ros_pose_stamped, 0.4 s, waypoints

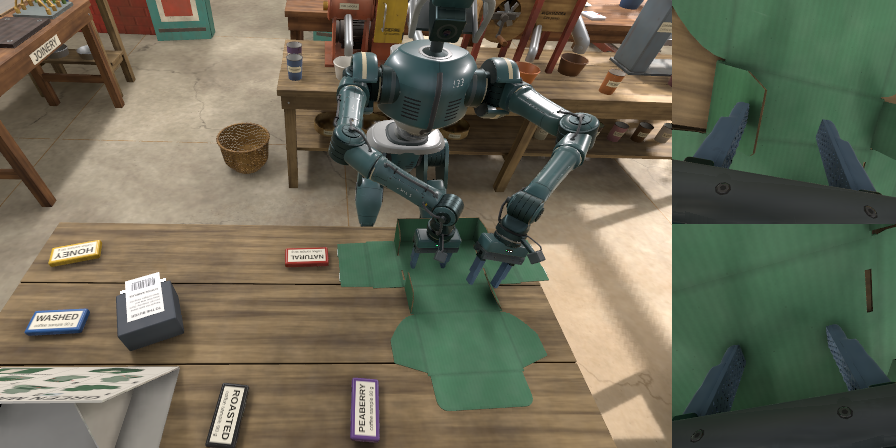R 533 -33 15, 1 0 -100, 3 -100 0, 74. L 629 75 76, 32 -23 -92, 4 -97 26, 62. Base. Camera 1143 -339 828, -68 5 -73, 2 100 5
right_pose: {position: {x: 0.5329, y: -0.0329, z: 0.0148}, orientation: {x: -1.000, y: -0.015, z: -0.005, w: 0.000}}
right_gripper: {position: 0.0739}
left_pose: {position: {x: 0.6294, y: 0.0753, z: 0.0757}, orientation: {x: 0.979, y: 0.039, z: 0.156, w: 0.124}}
left_gripper: {position: 0.0619}
base: {forward: 0.0000, left: 0.0000, turn_left: 0.000}

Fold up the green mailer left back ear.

right_pose: {position: {x: 0.5329, y: -0.0340, z: -0.0022}, orientation: {x: -1.000, y: -0.014, z: -0.007, w: 0.003}}
right_gripper: {position: 0.0740}
left_pose: {position: {x: 0.6339, y: 0.0529, z: 0.0389}, orientation: {x: 0.977, y: 0.045, z: 0.138, w: 0.157}}
base: {forward: 0.0000, left: 0.0002, turn_left: 0.000}
